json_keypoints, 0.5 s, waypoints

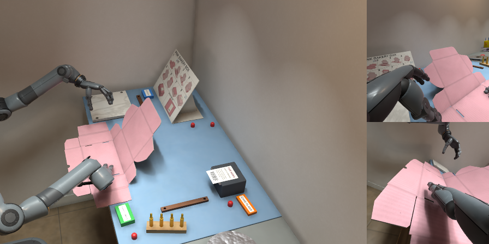R 532 -99 840, -5 14 -99, 24 96 12, 28, tips 58 103 74, 33 143 96, 6 153 101, -22 144 97. L 598 275 1008, 16 -57 -81, -94 16 -29, 81, tips 17 1 124, 28 -96 125, 6 -98 125, -17 -95 121. Base. Camera 467 -1267 2059, 27 75 -60, 95 -31 4
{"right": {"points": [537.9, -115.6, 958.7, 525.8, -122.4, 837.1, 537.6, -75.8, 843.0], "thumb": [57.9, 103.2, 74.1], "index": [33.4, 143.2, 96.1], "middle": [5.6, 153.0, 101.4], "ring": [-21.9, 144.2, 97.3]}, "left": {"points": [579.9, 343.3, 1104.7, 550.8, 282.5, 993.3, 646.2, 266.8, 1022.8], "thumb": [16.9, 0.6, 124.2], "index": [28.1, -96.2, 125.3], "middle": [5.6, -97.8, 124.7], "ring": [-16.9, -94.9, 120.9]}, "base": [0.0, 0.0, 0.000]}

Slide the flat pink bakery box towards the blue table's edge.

{"right": {"points": [556.3, -78.0, 1005.6, 539.8, -88.3, 885.5, 550.4, -49.9, 887.4], "thumb": [57.5, 103.3, 74.4], "index": [33.3, 143.2, 96.1], "middle": [5.6, 138.2, 115.1], "ring": [-21.4, 144.0, 97.8]}, "left": {"points": [465.0, 273.1, 1076.7, 473.0, 229.1, 957.2, 543.2, 205.3, 1002.1], "thumb": [17.0, -5.8, 124.3], "index": [27.9, -91.3, 124.8], "middle": [5.6, -91.7, 124.7], "ring": [-17.1, -92.3, 120.9]}, "base": [-0.1, 0.0, -0.001]}
